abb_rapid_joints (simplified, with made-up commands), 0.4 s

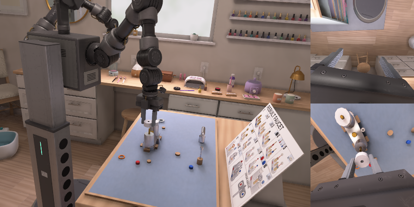R joints 11 141 -124 127 11 13 -112, -82 -594 148, 0 0 -100, -4 -100 0, 40. L joints 147 -10 -132 99 -28 48 -156, 457 -19 299, 0 0 -100, 0 100 0, 110. Torso joints 786. Base. Camera -963 -1020 619, 85 38 -36, 43 -90 6
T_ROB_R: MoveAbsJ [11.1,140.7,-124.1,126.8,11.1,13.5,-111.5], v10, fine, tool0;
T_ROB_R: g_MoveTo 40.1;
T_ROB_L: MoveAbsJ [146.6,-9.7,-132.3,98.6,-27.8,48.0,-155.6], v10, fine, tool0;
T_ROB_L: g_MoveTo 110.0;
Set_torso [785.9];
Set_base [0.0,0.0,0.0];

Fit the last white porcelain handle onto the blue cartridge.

T_ROB_R: MoveAbsJ [10.7,140.4,-124.4,127.2,11.8,13.1,-111.6], v10, fine, tool0;
T_ROB_R: g_MoveTo 31.1;
T_ROB_L: MoveAbsJ [146.5,-9.7,-132.4,98.6,-27.8,48.0,-155.7], v10, fine, tool0;
Set_base [-0.1,0.0,0.0];
